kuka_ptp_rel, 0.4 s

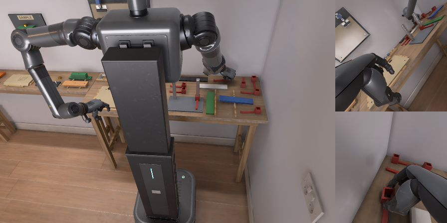R joints 30 18 -32 31 -11 -55 144, 614 -423 827, 40 -2 -92, -17 -98 -5, 13, tips 15 23 124, 25 62 125, 6 44 70, -13 40 61. L joints 14 90 -123 110 -99 -69 149, 102 304 943, 30 -7 -95, -86 41 -30, 32, tips 17 -13 123, 26 -79 125, 6 -44 75, -13 -40 67. Torso joints 870. Base. Camera -735 -212 1772, 72 13 -68, 11 -99 -7

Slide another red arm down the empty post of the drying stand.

R: PTP_REL {A1 -11.26, A2 5.20, A3 4.33, A4 26.73, A5 -1.38, A6 -10.70, A7 -8.55}
R: GRIP(0.1)
R: SET_middle({middle_x 0.0, middle_y 0.1, middle_z -3.5})
R: SET_ring({ring_x -0.1, ring_y 1.0, ring_z -3.5})
L: PTP_REL {A1 -0.08, A2 -0.05, A3 -0.02, A4 -0.12, A5 -0.07, A6 -0.14, A7 0.06}
